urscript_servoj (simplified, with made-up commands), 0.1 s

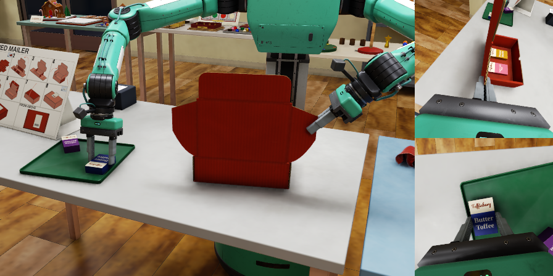R joints 71 55 -91 66 82 -59 19, 699 -516 30, 21 -1 -98, -9 -100 0, 53. L joints 78 29 -85 68 120 -60 -63, 727 63 181, 0 -71 -70, -100 -2 2, 3. Torso joints 678. Base. Camera 1733 -21 567, -91 -16 -39, -18 98 0
right: servoj([1.2420, 0.9539, -1.5810, 1.1495, 1.4386, -1.0290, 0.3232])
right: rq_move(133)
left: servoj([1.3568, 0.5058, -1.4767, 1.1810, 2.0978, -1.0455, -1.0971])
left: rq_move(249)
set_torso([0.678])
set_base([0.000, 0.000, 0.0000])

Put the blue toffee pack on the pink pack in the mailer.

right: servoj([1.2504, 0.9606, -1.5778, 1.1599, 1.4378, -1.0416, 0.3259])
right: rq_move(139)
left: servoj([1.3548, 0.5056, -1.4762, 1.1801, 2.0984, -1.0445, -1.0989])
left: rq_move(244)
set_base([0.000, 0.000, 0.0003])
